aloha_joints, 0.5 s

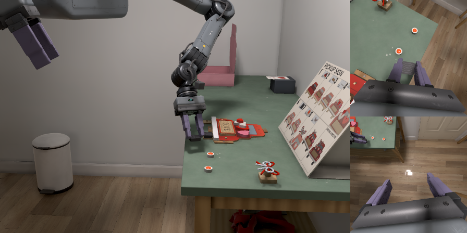R joints 44 111 -45 133 -54 16 -99, 353 -401 361, 32 30 -90, 70 -71 1, 94. L joints 59 46 -116 115 -2 -42 -101, 385 95 63, 47 -37 -80, -62 -78 0, 33. Torso joints 689. Camera 953 -817 456, -55 78 -30, 82 58 0
[1.036, 0.808, -2.032, 2.010, -0.039, -0.735, -1.759, 0.35, 0.770, 1.931, -0.790, 2.324, -0.945, 0.280, -1.730, 1.00, 0.689]

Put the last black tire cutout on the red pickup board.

[0.934, 0.971, -2.113, 2.130, 0.324, -0.941, -1.800, 0.23, 0.770, 1.930, -0.788, 2.324, -0.947, 0.280, -1.729, 1.00, 0.689]
